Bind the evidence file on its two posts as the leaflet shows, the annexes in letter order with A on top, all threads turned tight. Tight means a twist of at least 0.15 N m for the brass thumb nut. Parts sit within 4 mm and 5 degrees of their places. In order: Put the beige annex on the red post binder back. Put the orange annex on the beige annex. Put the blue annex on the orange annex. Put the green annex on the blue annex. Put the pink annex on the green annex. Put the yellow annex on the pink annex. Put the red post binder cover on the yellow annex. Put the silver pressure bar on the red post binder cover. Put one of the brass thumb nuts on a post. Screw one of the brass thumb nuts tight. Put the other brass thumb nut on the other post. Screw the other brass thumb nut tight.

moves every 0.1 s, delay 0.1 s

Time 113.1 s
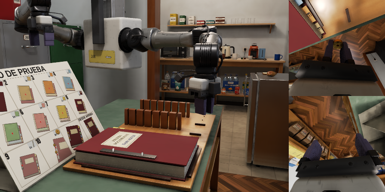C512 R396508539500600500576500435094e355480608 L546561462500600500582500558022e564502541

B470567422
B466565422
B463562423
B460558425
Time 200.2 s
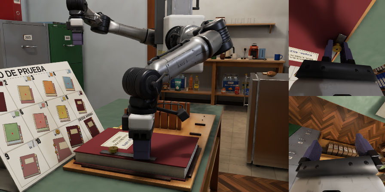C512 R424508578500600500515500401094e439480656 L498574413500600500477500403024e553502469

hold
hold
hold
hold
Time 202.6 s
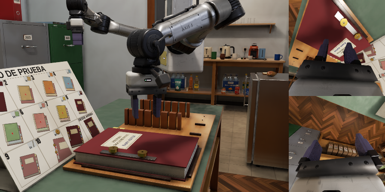C512 R424508578500600500515500401094e439480656 L501550425500600499402500481049e561480473

L503491513
L501495507
L500498503
hold
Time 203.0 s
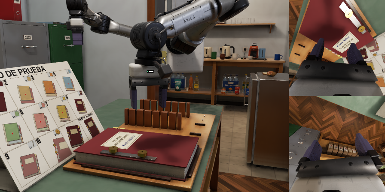C512 R424508578500600500515500401094e439480656 L502547430500600500402500481066e565473475

hold
hold
hold
hold
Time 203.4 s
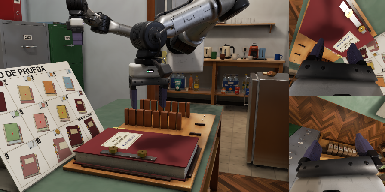C512 R424508578500600500515500401094e439480656 L502546430500600500402500481066e565473476

hold
hold
hold
hold
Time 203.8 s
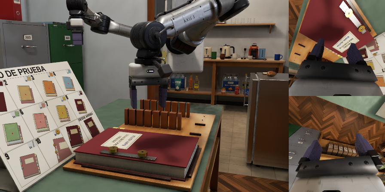C512 R424508578500600500515500401094e439480656 L502546430500600500402500481066e565473475

done
